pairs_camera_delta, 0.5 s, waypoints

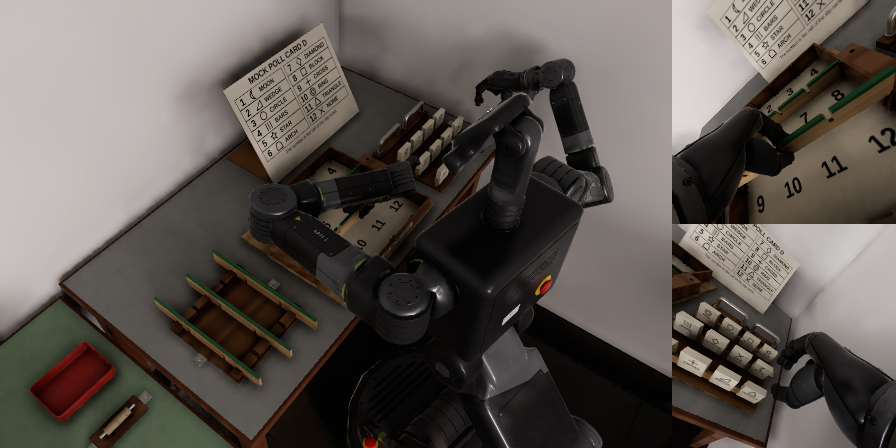R 431 -338 1570, -20 50 84, -77 -61 18, 30, tips 15 24 124, 24 70 125, 6 69 125, -10 40 66, -22 39 60. L 58 -29 1419, -4 65 76, 80 48 -37, 1, tips 16 -37 124, 23 -53 126, 6 -54 125, -10 -43 56, -22 -42 51. Base. Camera 1150, 1 -64 -77

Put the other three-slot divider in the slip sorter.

R: position x=+0 y=+0 z=+0 grip=+1 thumb thumb_x=+0 thumb_y=-1 thumb_z=+0 index index_x=+0 index_y=+0 index_z=+0 middle middle_x=+0 middle_y=+0 middle_z=+0 ring ring_x=+0 ring_y=+0 ring_z=-1 little little_x=+0 little_y=+0 little_z=+0 | L: position x=-1 y=+4 z=+7 rotation rx=+0.1 ry=+0.0 rz=+0.0 grip=-1 thumb thumb_x=+1 thumb_y=-13 thumb_z=-4 index index_x=-2 index_y=+9 index_z=-4 middle middle_x=+0 middle_y=+6 middle_z=-3 ring ring_x=+0 ring_y=+0 ring_z=+0 little little_x=+1 little_y=+1 little_z=+0 | base forward=+0 left=+0 turn_left=+0.0
